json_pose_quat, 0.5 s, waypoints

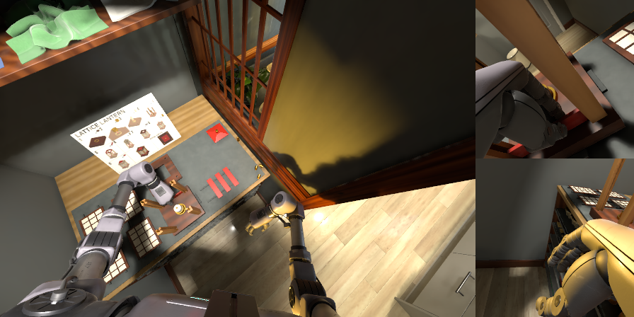R 192 -91 77, -44 -4 -90, -31 95 11, 43, tips 15 18 124, 23 76 126, 5 76 125, -11 41 66, -27 38 60. L 273 379 71, -5 -2 -100, 69 72 -5, 2, tips 15 -36 124, 21 -53 126, 5 -54 125, -12 -43 56, -28 -40 51. Base. Camera 215 7 949, 36 5 -93, 13 -99 0
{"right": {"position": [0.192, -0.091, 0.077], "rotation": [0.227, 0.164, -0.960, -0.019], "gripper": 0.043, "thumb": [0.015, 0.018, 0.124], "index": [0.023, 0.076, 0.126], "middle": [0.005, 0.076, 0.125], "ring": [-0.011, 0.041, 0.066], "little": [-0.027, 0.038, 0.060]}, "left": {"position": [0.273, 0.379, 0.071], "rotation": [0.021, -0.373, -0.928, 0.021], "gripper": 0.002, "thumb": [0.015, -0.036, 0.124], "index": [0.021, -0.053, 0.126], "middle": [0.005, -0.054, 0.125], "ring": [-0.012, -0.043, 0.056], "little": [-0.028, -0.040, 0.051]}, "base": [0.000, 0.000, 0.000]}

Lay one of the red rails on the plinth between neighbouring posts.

{"right": {"position": [0.298, -0.056, 0.177], "rotation": [-0.057, 0.179, -0.978, -0.089], "gripper": 0.029, "thumb": [0.015, 0.024, 0.124], "index": [0.023, 0.068, 0.126], "middle": [0.005, 0.069, 0.125], "ring": [-0.012, 0.041, 0.065], "little": [-0.027, 0.038, 0.059]}, "left": {"position": [0.275, 0.380, 0.085], "rotation": [0.017, -0.372, -0.928, 0.018], "gripper": 0.010, "thumb": [0.015, -0.031, 0.124], "index": [0.021, -0.059, 0.126], "middle": [0.005, -0.060, 0.125], "ring": [-0.011, -0.042, 0.057]}}
